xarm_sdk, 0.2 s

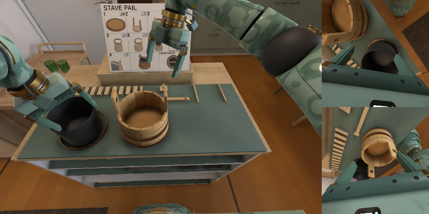R 538 -20 259, -23 25 -94, -71 -70 -1, 110. L 390 245 197, 11 -19 -98, -57 79 -22, 110. Base. Camera 148 -6 525, 62 -2 -78, -3 -100 0
right.set_servo_cartesian([538.0, -20.5, 259.3, -179.3, 19.6, -45.1])
right.set_gripper_position(846)
left.set_servo_cartesian([390.5, 245.2, 196.8, -167.4, -1.4, -144.7])
left.set_gripper_position(847)
base.move(0.0, 0.0, 0.0)

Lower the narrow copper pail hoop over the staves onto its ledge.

right.set_servo_cartesian([539.7, -17.7, 258.3, -179.6, 19.6, -45.1])
right.set_gripper_position(850)
left.set_servo_cartesian([392.1, 247.7, 195.4, -167.3, -1.6, -144.7])
left.set_gripper_position(850)
base.move(12.7, 24.1, -0.1)
